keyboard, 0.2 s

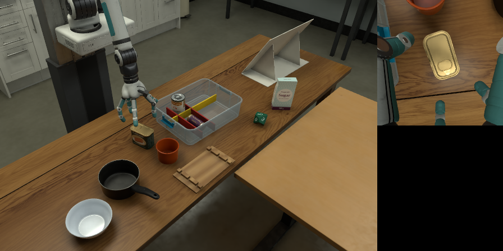R -199 863 1108, 15 97 -22, -95 20 23, 119, tips 0 -68 147, 113 -36 129, 40 55 147, -40 55 147, -111 -36 131. Base. Camera 1011, 1 64 77, 100 -1 0

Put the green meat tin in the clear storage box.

> f2 s1 i1
